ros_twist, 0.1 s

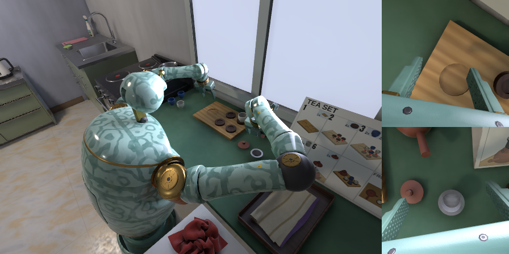R 583 -209 907, 35 6 -94, 17 -99 0, 110. L 668 248 892, 33 10 -94, 33 -94 2, 65. Base. Camera 13 -567 1519, 40 66 -64, 80 -59 -12

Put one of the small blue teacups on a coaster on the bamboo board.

right_twist: {linear: {x: 0.000, y: 0.000, z: 0.000}, angular: {x: 0.00, y: 0.00, z: 0.00}}
right_gripper: {position: 0.110}
left_twist: {linear: {x: -0.018, y: 0.136, z: -0.001}, angular: {x: 0.07, y: 0.00, z: 0.48}}
left_gripper: {position: 0.065}
cmd_vel: {linear: {x: 0.000, y: 0.000}, angular: {z: 0.00}}
